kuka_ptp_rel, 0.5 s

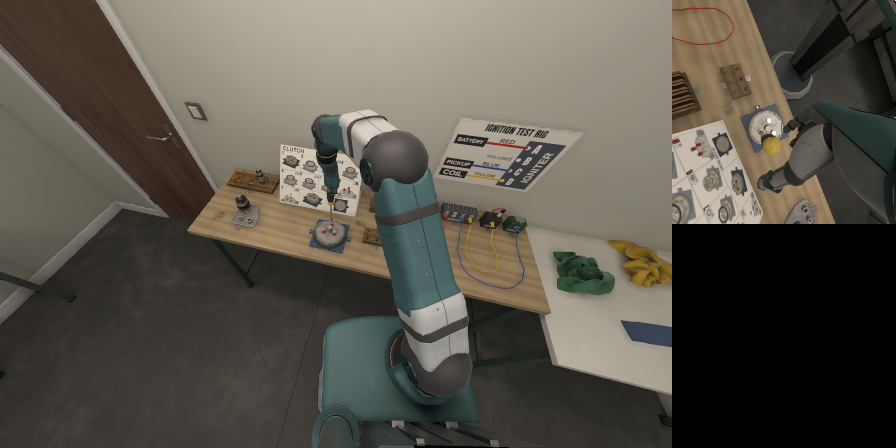R joints -22 40 77 63 -171, 635 206 339, 59 13 -80, -78 -18 -60, 52, tips 15 2 125, 17 93 126, 6 43 87. Torso joints 833. Base. Head 1 54. Camera 13 174 925, 59 1 -81, 2 -100 0

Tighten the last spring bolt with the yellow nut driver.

GRIP(96.0)
SET_thumb({thumb_x -0.1, thumb_y -8.8, thumb_z -1.5})
SET_index({index_x 4.6, index_y 7.1, index_z -1.8})
SET_middle({middle_x 1.0, middle_y 50.9, middle_z 21.3})
